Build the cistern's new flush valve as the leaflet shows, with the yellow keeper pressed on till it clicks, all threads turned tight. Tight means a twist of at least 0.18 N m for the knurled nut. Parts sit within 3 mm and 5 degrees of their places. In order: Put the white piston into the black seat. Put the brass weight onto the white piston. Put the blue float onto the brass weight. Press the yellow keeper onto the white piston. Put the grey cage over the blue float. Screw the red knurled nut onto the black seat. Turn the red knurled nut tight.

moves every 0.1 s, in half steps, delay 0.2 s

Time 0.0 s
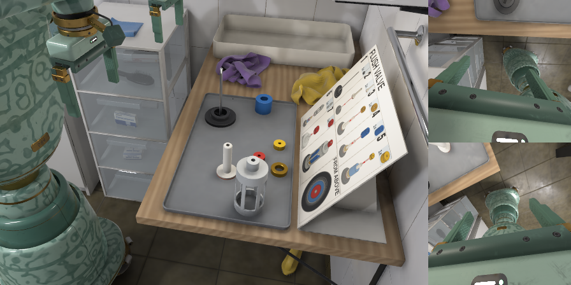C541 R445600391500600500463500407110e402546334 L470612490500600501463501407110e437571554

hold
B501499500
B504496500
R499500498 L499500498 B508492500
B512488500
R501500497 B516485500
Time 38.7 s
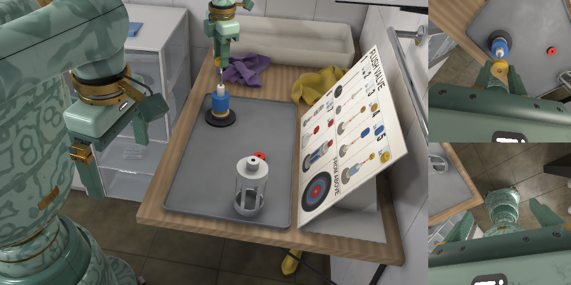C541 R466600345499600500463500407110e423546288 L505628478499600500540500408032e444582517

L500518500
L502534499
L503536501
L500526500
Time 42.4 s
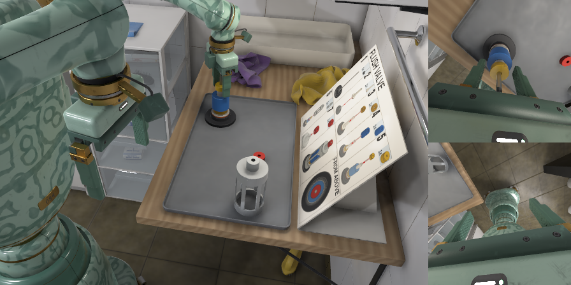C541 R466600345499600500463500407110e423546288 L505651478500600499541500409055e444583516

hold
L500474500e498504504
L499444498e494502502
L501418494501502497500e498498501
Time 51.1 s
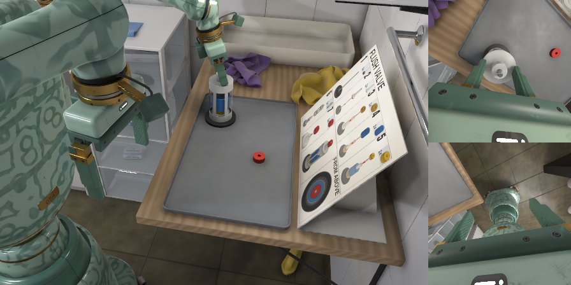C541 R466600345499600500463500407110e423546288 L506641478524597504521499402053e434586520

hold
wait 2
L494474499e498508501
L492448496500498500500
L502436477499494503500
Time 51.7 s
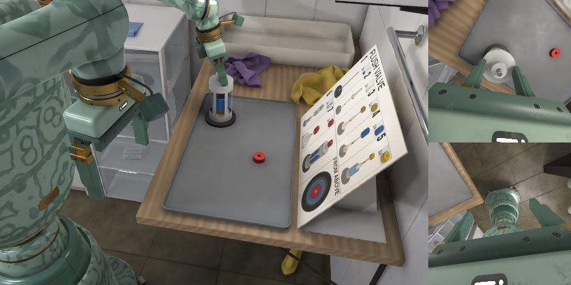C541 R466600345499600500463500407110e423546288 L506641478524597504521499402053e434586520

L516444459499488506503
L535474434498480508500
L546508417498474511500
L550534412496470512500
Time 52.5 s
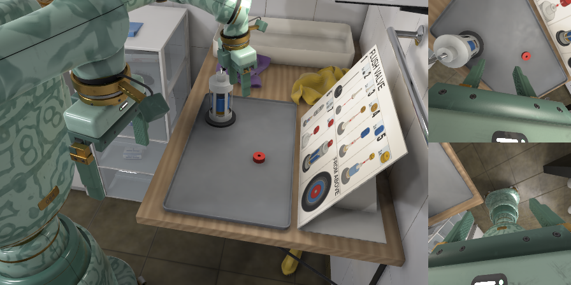C541 R466600345500600500463500407110e423546288 L517634455512599506546500411056e462585507

L535584436491472508500
L532588443490472507500
L529586452493476504500e535530448
L520572465497486502500e526524459
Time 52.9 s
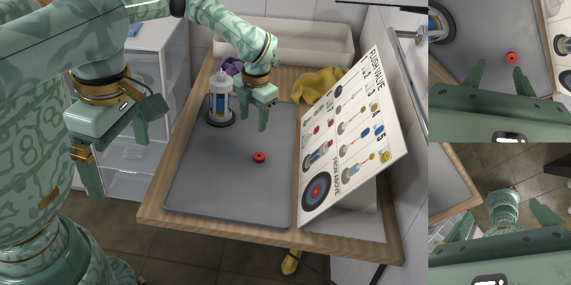C541 R466600345500600500463500407110e423546288 L527654438502600502566500425056e476590493

L515550478497494499500
L506526491
L502506499
hold
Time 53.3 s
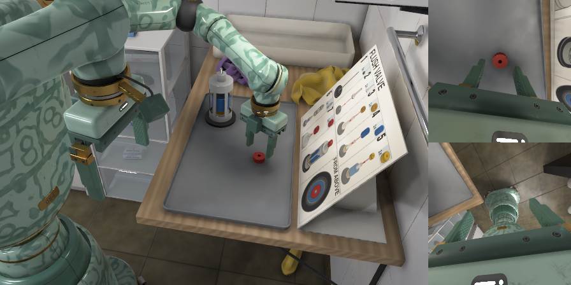C541 R466600345499600500463500407110e423546288 L530667432499600500573501431056e482596484

hold
L499522503
L499542503
L499538503
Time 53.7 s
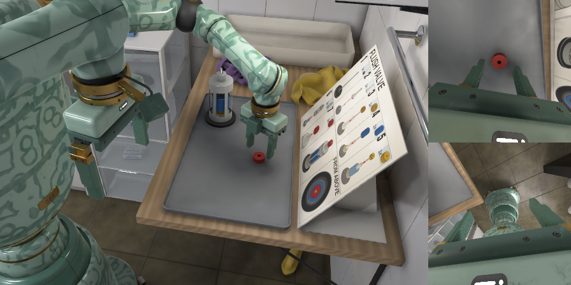C541 R466600345500600500463500407110e423546288 L531668431500600500573500431056e482596484

L500518500500500500460
L500506500500500500460
L498502501500500500460
L498500501500500500490
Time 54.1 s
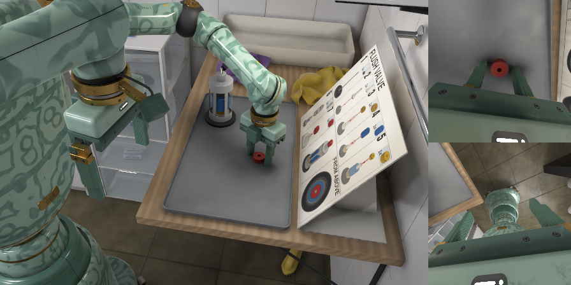C541 R466600345499600500463500407110e423546288 L531675432500600500573500431048e483599483

L498500501500500500490
L498500501500500500490
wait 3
L498478504
L496454508
L487430520
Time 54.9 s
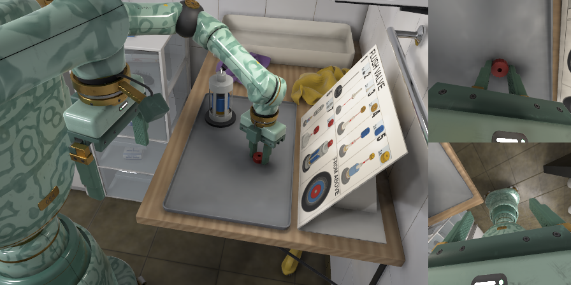C541 R466600345499600500463500407110e423546288 L531675432500600499573500431031e483599483

L478418536
L471414550
L467420560
L463424565
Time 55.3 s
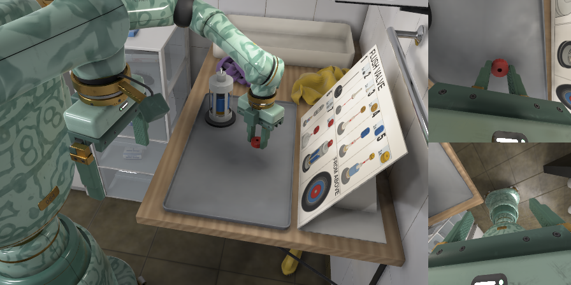C541 R466600345499600500463500407110e423546288 L528662436500600499573499431031e479594489

L462426566
L460430570
L459432572
L458436575
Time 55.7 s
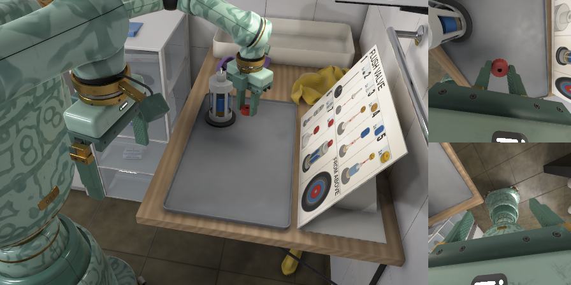C541 R466600345499600500463500407110e423546288 L521645449500600499573499431031e469587501

L458442575501498502500
L457452573
L460464570
L469486554
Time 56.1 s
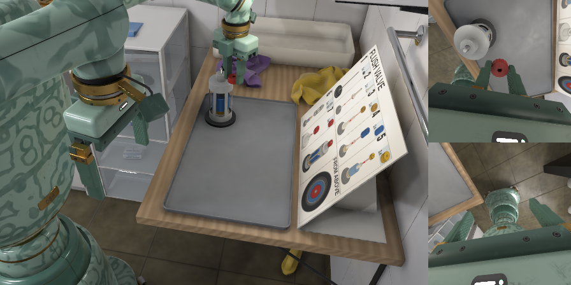C541 R466600345499600500463500407110e423546288 L512632465500600499573499432031e455585511

L478504536
L490508518
hold
hold
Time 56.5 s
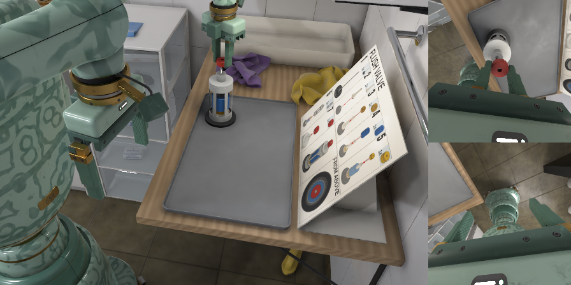C541 R466600345499600500463500407110e423546288 L505628477500600499573499432031e445585516

hold
L497506499500484500500
L497514499500468500500
L500516500500464500500
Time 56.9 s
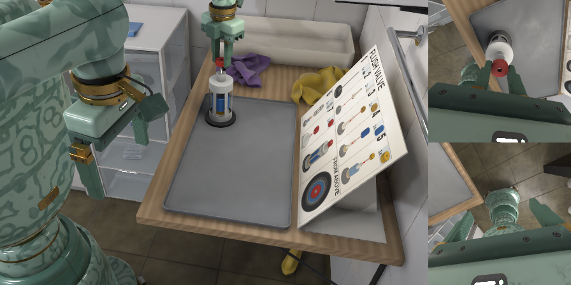C541 R466600345499600500463500407110e423546288 L505629478500600499573500432031e444585517

L500514500500464500500
L500512500499466498500
L498512501499470498500
L498518501500478500500
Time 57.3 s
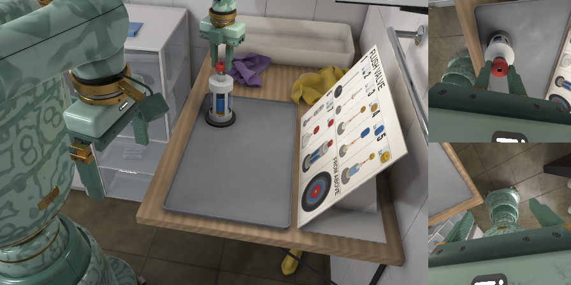C541 R466600345499600500463500407110e423546288 L505632478500600499589500455031e444585517

L500514500500488500500
L499506498
hold
L500506500500500500500
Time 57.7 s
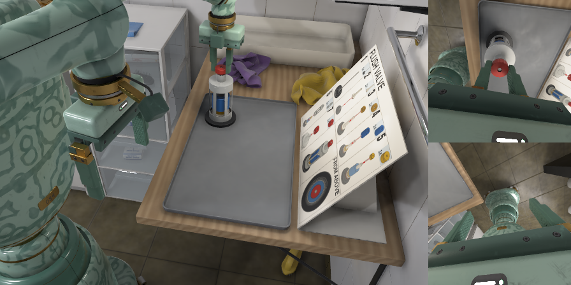C541 R466600345499600500463500407110e423546288 L505634478500600499595500468031e443585517

hold
L500506500500502500500
L500506500500516500500
L500508500500536500500
L500508500500568500500
Re499500498 L500508500500596500500e500508500
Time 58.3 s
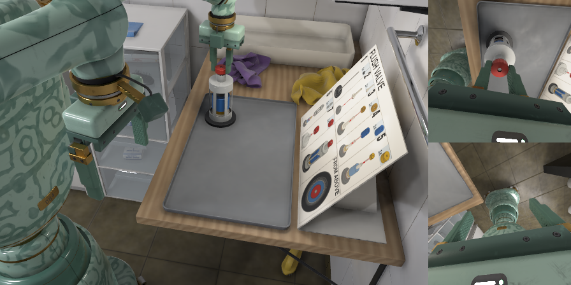C541 R466600345500600500463500407110e423546288 L505634478500600499592500461031e443585517

L500508500500606500500e501508502
L500508500499610498500e498504501
L500508500499610498500e499502503
L500508500499612498500e498502501
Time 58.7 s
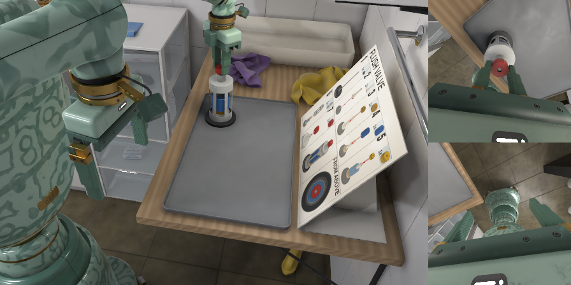C541 R466600345500600500463500407110e423546288 L505634478500600499555499417031e443586517

L499508498499610498500e498502501
L499508498499612498500e500502500
L501508497500610500500e500502500
L501510497500610500500e500502500
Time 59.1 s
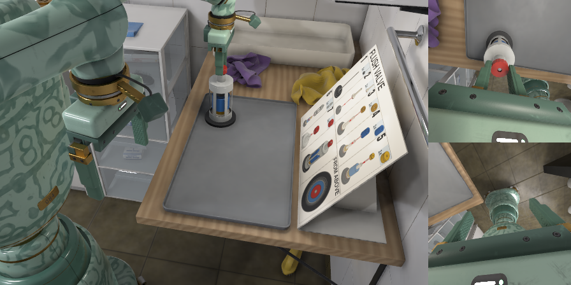C541 R466600345500600500463500407110e423546288 L505634478500600499467499406031e443586517

L499510498499610498500e498504501
L499510498499612498500e498504501
L499510498499610498500e498502501
L499510498499612498500e500502500
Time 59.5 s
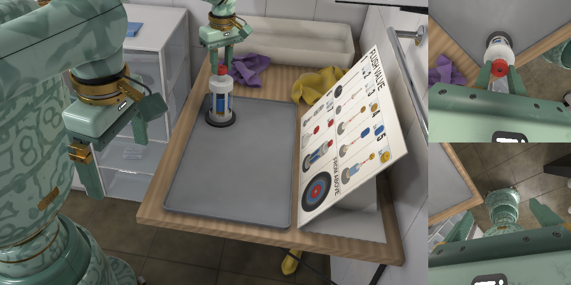C541 R466600345500600500463500407110e423547288 L505635478500600499409500458031e443586517

L499510498499612498500e500504500
Re502502499 L499510498499610498500e498506501
L499510498499610498500
L499510498499610498500
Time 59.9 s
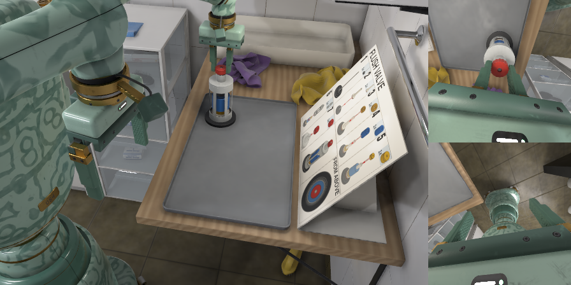C541 R466600345500600500463500407110e423547288 L505635478500600499408500538031e444587517

L499510498499610498500
L499510498499610498500
L499510498499610498500
L499510498499610498500
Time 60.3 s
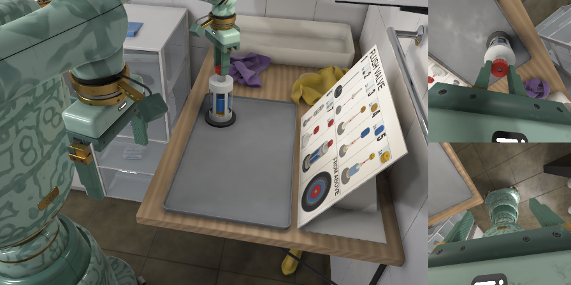C541 R466600345499600500463500407110e423547288 L505635478500600499464501593031e444587517

L499510498500610500500
Re500498500 L499510498500604500500e500510500
L499510498500566500500
L499510498500524500500
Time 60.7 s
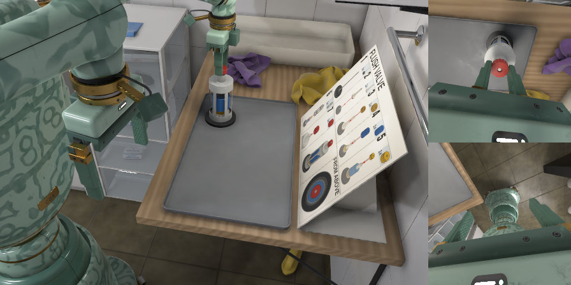C541 R466600345500600500463500407110e423547288 L505635478500600499542500591031e444587517

hold
hold
L499508498500502500513
L499506498498494501500
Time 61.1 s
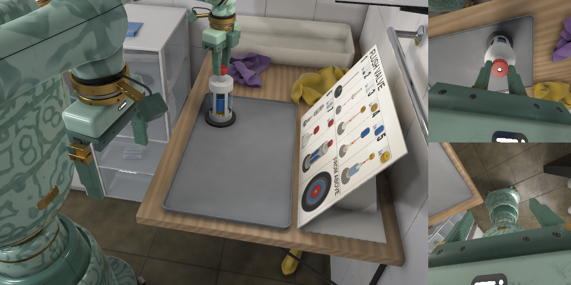C541 R466600345500600500463500407110e423547288 L505635478500600499558500581031e444588517

L500504500500456500500
L498498501500414500500
L497496499500392500500
L500498500500390500500
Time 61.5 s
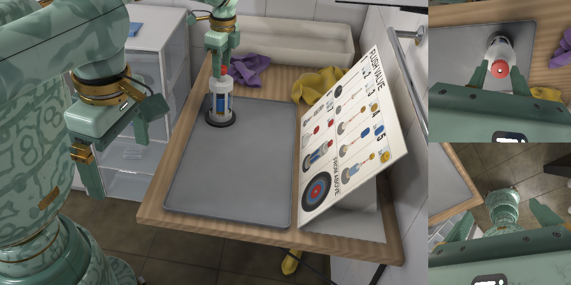C541 R466600345499600500463500407110e423547288 L505636478500600499539501592044e444588517

L500498500500388500500
L500498500500388500500
L498498501500388500500
L500500500500390500500e502502499
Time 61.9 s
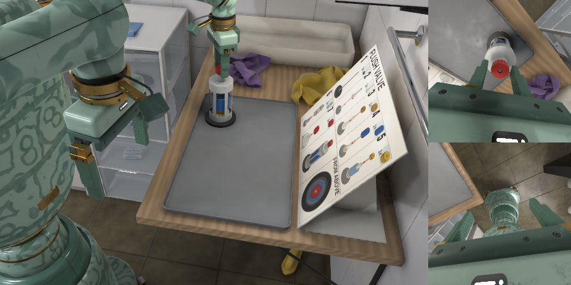C541 R466600345499600500463500407110e423547288 L505635478500600499458501591044e443587517

L500500500498390501500
L500498500499390503500
L498498501501390502500
L498498501500390500500
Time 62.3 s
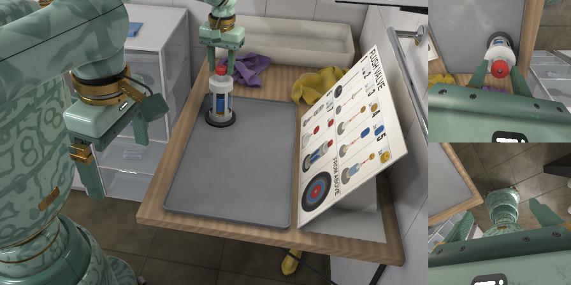C541 R466600345499600500463500407110e423547288 L505635478500600499405501530044e443587517

Re502500499 L500498500500390500500e500504500
L500500500498390501500
L500498500500390500500
L498500501501388502500
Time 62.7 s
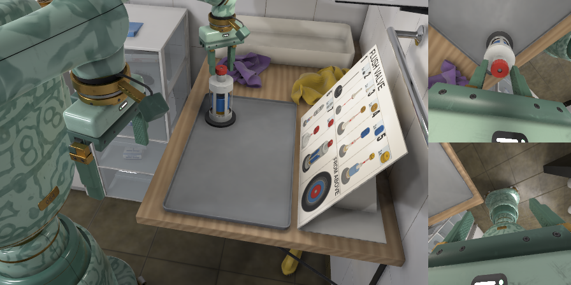C541 R466600345499600500463500407110e423547288 L505635478500600499413500450044e443587517

L499498498498388501500
L500498500498390501500
L498498501500390500500
L498500501500390500500e501502502
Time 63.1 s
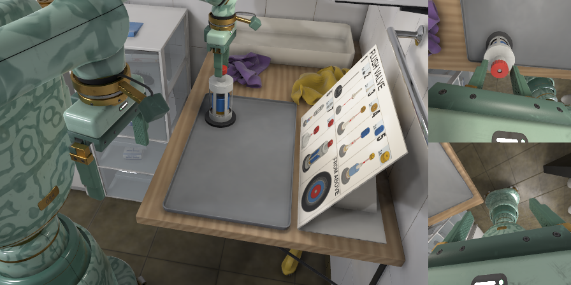C541 R466600345499600500463500407110e423547288 L505635478500600499479499402044e443586517

L500500500500390500500
L500498500498388501500
L500498500498388501500
L498498501500396500500
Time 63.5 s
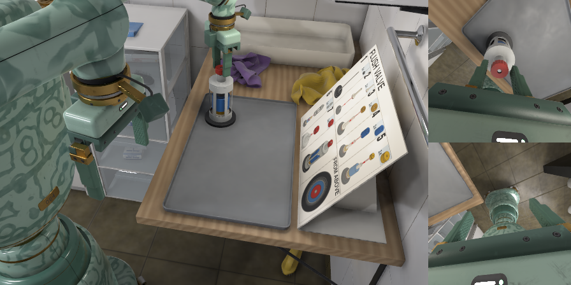C541 R466600345499600500463500407110e424547288 L505635478500600499557499418044e443586517

L497498499500436500500
L499498498500478500500
L500500500
L500500500500500500460
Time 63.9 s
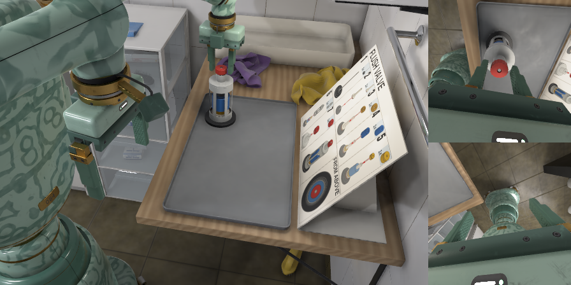C541 R466600345499600500463500407110e423547288 L505635478500600499593499464044e443585517

L498500501500500500460
L498498501500500500460
L498498501500500500490
L500500500500504500490
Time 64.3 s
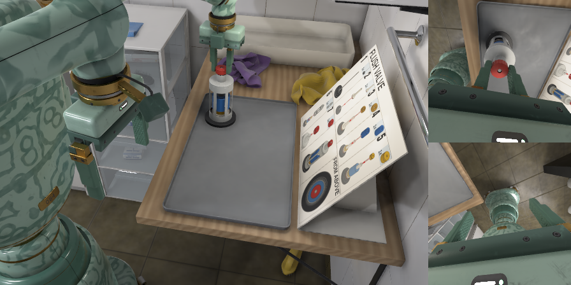C541 R466600345499600500463500407110e423547288 L505635478500600499594499466032e443585517

L499502498500516500490
L499506498500536500500
Re500498500 L500508500500566500500e502508499
L500508500501594502500e502510499
